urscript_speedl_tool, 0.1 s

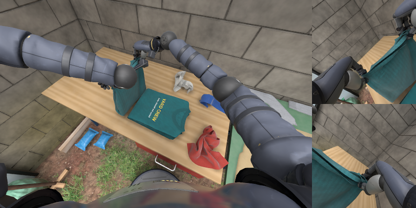R -105 402 581, -34 92 18, -82 -39 43, 2, tips 18 34 125, 23 52 126, 4 49 126, -13 47 122, -28 49 109. L -197 401 390, -21 96 21, 70 30 -65, 0, tips 14 -38 124, 21 -54 127, 7 -52 127, -13 -47 121, -27 -49 109. Base. Head -5 55. Camera 1496, 0 82 57, 100 0 0

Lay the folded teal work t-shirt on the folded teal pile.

speedl(in_tool([-0.009, -0.119, -0.021, -0.04, 0.00, 0.01]), a=5) # right
rq_move(255) # right
set_thumb([0.000, 0.000, 0.000]) # right
set_index([0.000, 0.000, 0.000]) # right
set_middle([0.000, 0.000, 0.000]) # right
set_ring([0.000, 0.000, 0.000]) # right
set_little([0.000, 0.000, 0.000]) # right
speedl(in_tool([0.039, 0.110, -0.007, 0.00, 0.00, 0.00]), a=5) # left
rq_move(255) # left
set_thumb([0.000, 0.000, 0.000]) # left
set_index([0.000, 0.000, 0.000]) # left
set_middle([0.000, 0.000, 0.000]) # left
set_ring([0.000, 0.000, 0.000]) # left
set_little([0.000, 0.000, 0.000]) # left
set_base([0.000, 0.000, 0.00])
set_head([0.00, 0.00])
